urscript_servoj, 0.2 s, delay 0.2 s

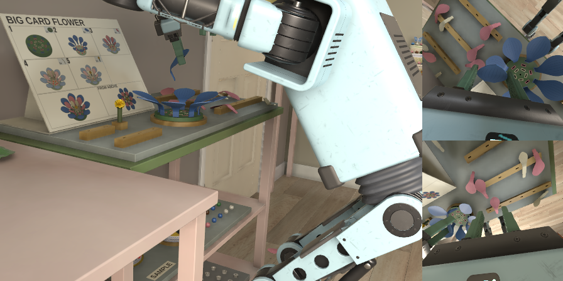R joints 155 39 -100 100 117 -96 73, 485 -187 1061, 0 0 -100, -22 -98 0, 40. L joints 136 23 -91 95 -62 72 -78, 477 -17 992, -11 -41 -90, -53 80 -29, 62. Torso joints 342. Base. Camera -219 1121 1085, 44 -86 -25, -88 -47 5
servoj([2.7007, 0.6761, -1.7513, 1.7449, 2.0387, -1.6824, 1.2770]) # right
rq_move(162) # right
servoj([2.3817, 0.3965, -1.5912, 1.6641, -1.0809, 1.2594, -1.3622]) # left
rq_move(111) # left
set_torso([0.342])
set_base([0.000, 0.000, 0.0000])

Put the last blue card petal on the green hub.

servoj([2.7002, 0.6766, -1.7517, 1.7441, 2.0395, -1.6830, 1.2788]) # right
servoj([2.4151, 0.3636, -1.6444, 1.6109, -1.0599, 1.2915, -1.1035]) # left
rq_move(118) # left
set_base([0.000, 0.000, 0.0001])
